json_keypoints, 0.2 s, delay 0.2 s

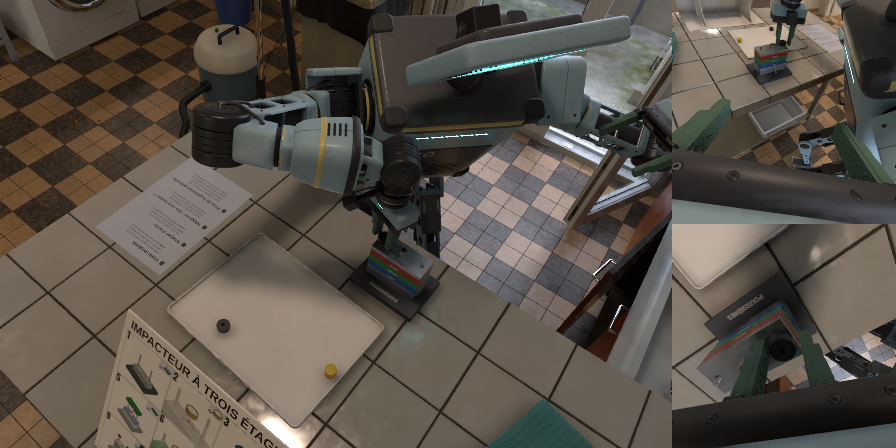R 356 -188 129, 1 0 -100, -92 -38 -1, 34. L 316 283 287, 5 -89 -45, -100 -4 -3, 110. Base. Camera 949 -439 950, -60 15 -78, 16 98 6
{"right": {"points": [355.1, -188.3, 248.5, 380.7, -177.4, 128.7, 331.1, -198.0, 128.3]}, "left": {"points": [310.5, 390.1, 340.1, 251.1, 280.6, 284.4, 381.0, 285.2, 288.7]}, "base": [0.0, 0.0, 0.000]}

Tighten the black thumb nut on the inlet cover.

{"right": {"points": [355.8, -188.1, 248.8, 373.8, -166.7, 129.0, 338.9, -207.6, 128.5]}, "left": {"points": [310.6, 390.3, 340.0, 251.3, 280.8, 284.3, 381.1, 285.4, 288.6]}, "base": [0.0, 0.2, 0.000]}
